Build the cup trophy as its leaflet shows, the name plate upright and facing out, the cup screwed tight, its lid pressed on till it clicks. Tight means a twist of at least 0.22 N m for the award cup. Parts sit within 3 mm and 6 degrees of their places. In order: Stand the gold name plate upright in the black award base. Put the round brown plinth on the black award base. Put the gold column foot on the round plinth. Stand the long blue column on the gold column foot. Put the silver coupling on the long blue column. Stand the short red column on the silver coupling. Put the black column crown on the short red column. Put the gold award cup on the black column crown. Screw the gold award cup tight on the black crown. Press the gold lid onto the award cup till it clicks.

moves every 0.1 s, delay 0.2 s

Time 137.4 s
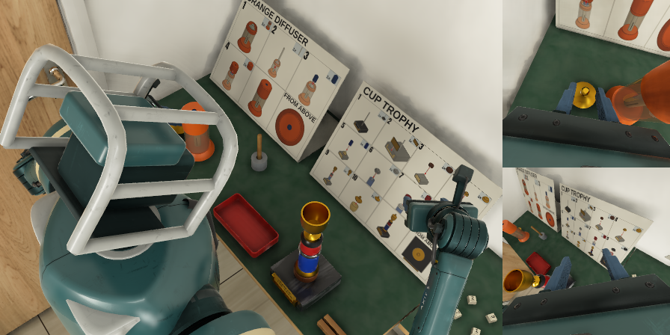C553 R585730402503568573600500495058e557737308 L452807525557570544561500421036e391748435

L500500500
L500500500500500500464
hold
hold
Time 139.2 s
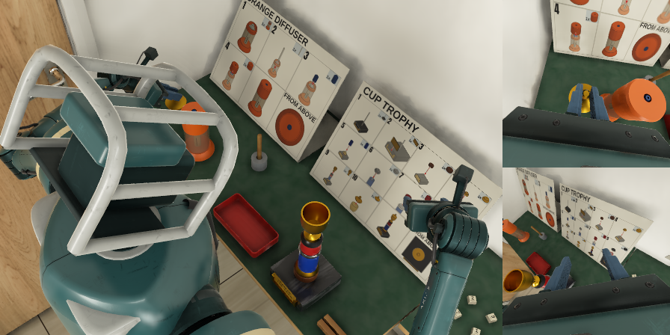C553 R585730402503568573600500495058e557737308 L452778525562570535549500413014e381736441

L511466485500513500500
L516475478500513500500
L521480471500514499500
L526488463500515500500
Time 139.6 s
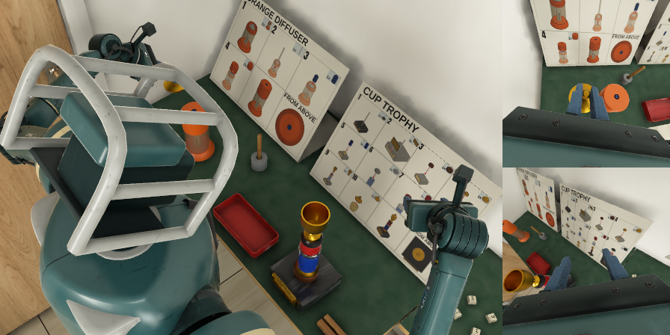C553 R585730402503568573600500495058e557737308 L455761521568570523532501405014e379731444

L530495458500515500500
L532501456499514500500
L533504455499514500500
L533504455500513500500
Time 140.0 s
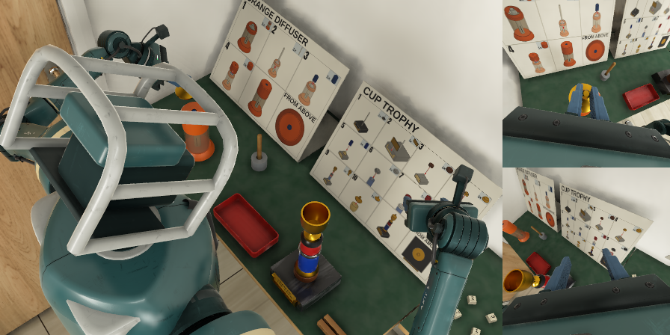C553 R585730402503568573600500495058e557737308 L467757504571570508511501401014e379730444

L532503455500513499500
L531499455500513499500
L531496454500513500500
L530494455500512500500
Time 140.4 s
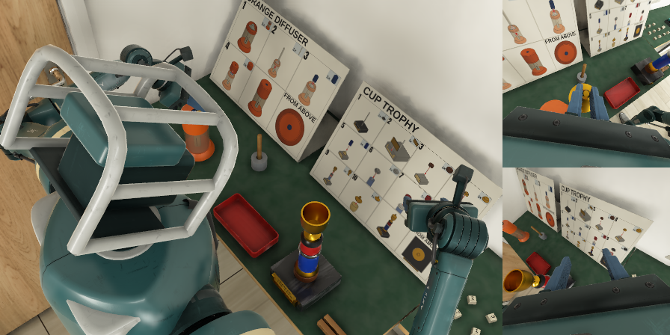C553 R585730402503568573600500495058e557737308 L481758485572569494491500400014e381730446

L529491455499512500500
L528488455499512500500
L528485455500512499500
L528483456500512499500
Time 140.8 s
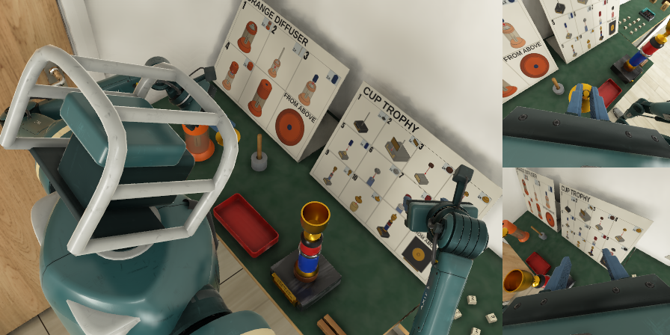C553 R585730402503568573600500495058e557737308 L492756467569570483476500403014e384728452

L527481457500512500500
L525480458500511500500e534501521
L524478459499510499500e541521511
L525477459499511499500e548528508
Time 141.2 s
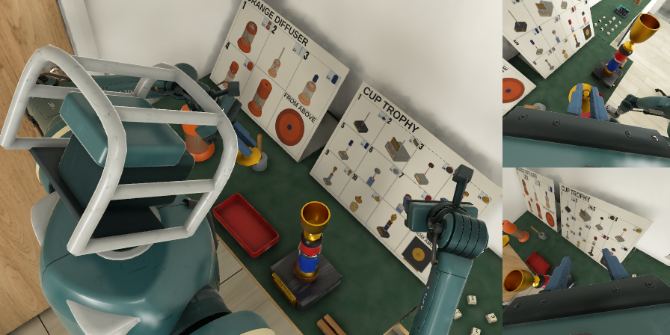C553 R585730402503568573600500495058e557737308 L504749448565570470458500409014e394720464

L525478458500511500500
L525478458500511500500
L524478458500511500500
L520481465500509500500
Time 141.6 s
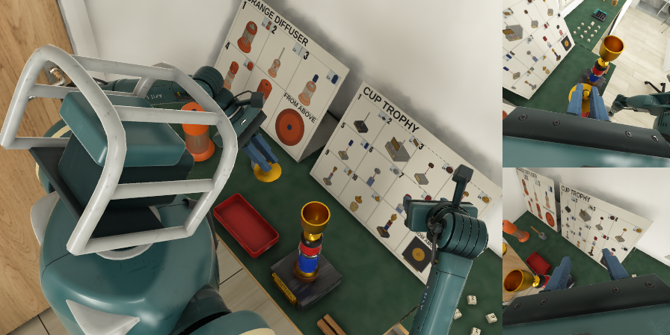C553 R585730402503568573600500495058e557737308 L516739427559570459443500418014e421732468

L515485473500506500500
L508492486500504499500
L503497495
L500500500499500500500
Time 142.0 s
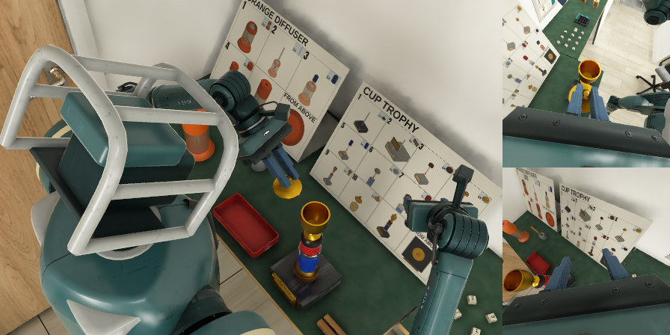C553 R585730402503568573600500495058e557737308 L524731413553570452433500425014e438734468

L500500500
hold
L501500499
L509500492
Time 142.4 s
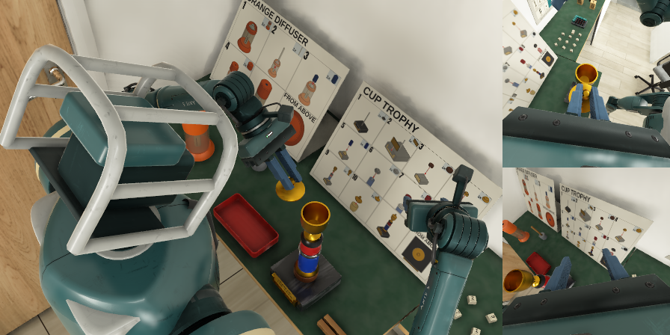C553 R585730402503568573600500495058e557737308 L524731413553569452433500426014e439734468

L519501484
L524501479
L524501479
L518500483
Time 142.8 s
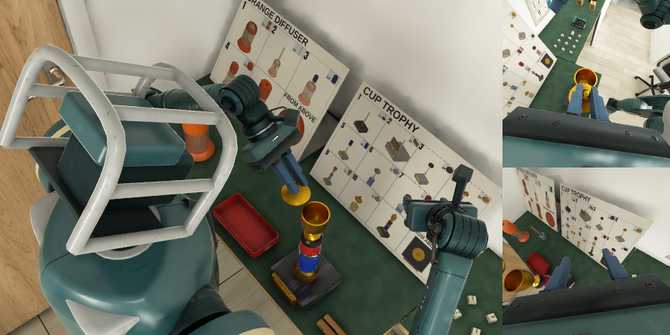C553 R585730402503568573600500495058e557737308 L529731408553570452433500426014e448736465

L511501489
L505503495
L502506499
L500507501
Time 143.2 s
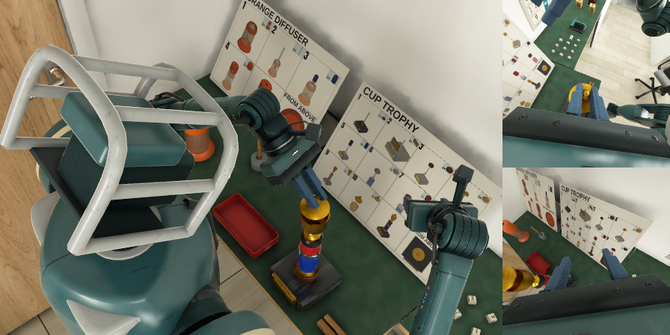C553 R585730402503568573600500495058e557737308 L536732402553570452433500426014e455737462

L500506501
L500505500
L500504500
L500503500
